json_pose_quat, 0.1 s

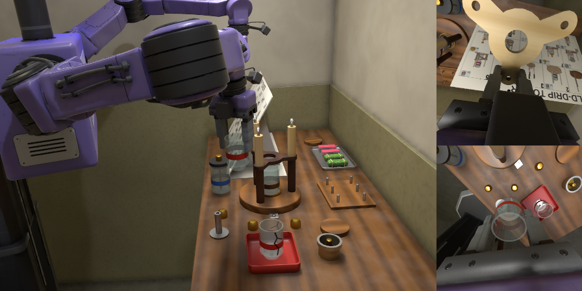R 430 -142 234, 6 5 -100, 67 -75 0, 52. L 591 255 312, 0 0 -100, 31 95 0, 29. Camera 173 -906 541, 25 90 -36, 95 -29 -7
{"right": {"position": [0.430, -0.142, 0.234], "rotation": [0.014, -0.934, -0.356, -0.035], "gripper": 0.052}, "left": {"position": [0.591, 0.255, 0.312], "rotation": [0.000, -0.157, -0.988, 0.000], "gripper": 0.029}}

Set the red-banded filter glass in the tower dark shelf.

{"right": {"position": [0.473, -0.102, 0.304], "rotation": [0.022, -0.933, -0.356, -0.055], "gripper": 0.046}, "left": {"position": [0.591, 0.255, 0.313], "gripper": 0.015}}
